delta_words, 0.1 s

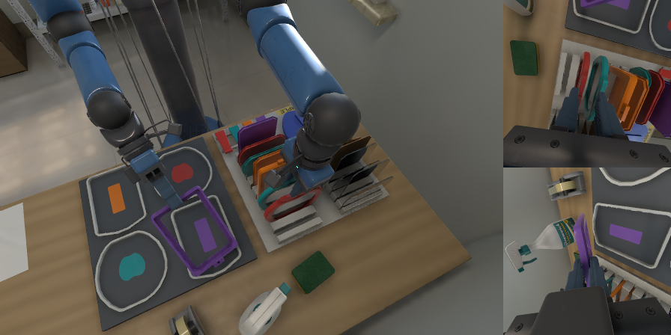R -173 549 225, 47 67 -57, -37 74 56, 11. L 86 522 252, -12 99 2, -47 -8 88, 26. Base. Camera 741, 0 87 49, 100 0 0

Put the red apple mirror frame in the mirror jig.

R right 14 down 21 away 12 tipnear 3 cw 8 tipleft 1 close 11 L right 15 down 10 away 3 tipnear 1 cw 3 tipright 6 B500500500
